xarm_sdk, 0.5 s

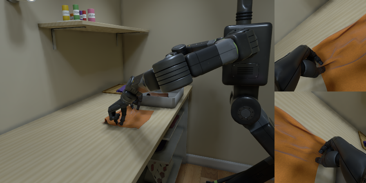R 525 14 816, -1 7 -100, 100 -1 -1, 1, tips 15 41 125, 15 71 126, 6 43 74, -10 40 66, -22 39 59. L 516 250 815, -1 -8 -100, -100 0 1, 0, tips 15 -38 125, 16 -60 125, 6 -44 75, -10 -40 66, -21 -39 59. Base. Camera 77 1053 1191, 38 -89 -24, -92 -39 -2
right.set_servo_cartesian([524.9, 14.0, 815.9, -179.2, -4.1, 89.5])
right.set_gripper_position(9)
right.move_thumb(15.4, 41.2, 125.4)
right.move_index(15.2, 71.1, 125.8)
right.move_middle(6.5, 43.4, 74.1)
right.move_ring(-10.2, 40.0, 66.0)
right.move_little(-21.5, 39.2, 59.3)
left.set_servo_cartesian([516.3, 250.1, 815.5, 179.4, -4.5, -89.7])
left.set_gripper_position(0)
left.move_thumb(15.3, -38.4, 125.0)
left.move_index(15.6, -59.9, 125.4)
left.move_middle(6.3, -43.7, 74.5)
left.move_ring(-9.7, -40.0, 65.9)
left.move_little(-21.0, -38.8, 59.3)
base.move(0.0, 0.0, 0.0)

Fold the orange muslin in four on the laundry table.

right.set_servo_cartesian([524.0, 13.7, 809.6, -178.7, -3.9, 89.5])
right.set_gripper_position(5)
right.move_thumb(17.0, 61.4, 116.2)
right.move_index(17.8, 50.3, 119.8)
right.move_middle(6.5, 43.4, 71.1)
right.move_ring(-10.2, 40.0, 63.0)
right.move_little(-20.5, 39.2, 56.3)
left.set_servo_cartesian([515.9, 251.0, 809.8, 178.9, -4.3, -89.6])
left.move_thumb(17.4, -62.0, 115.4)
left.move_index(19.8, -39.1, 117.4)
left.move_middle(6.3, -43.7, 71.5)
left.move_ring(-9.7, -40.0, 63.4)
left.move_little(-21.0, -39.3, 56.9)
base.move(0.1, 0.0, 0.0)
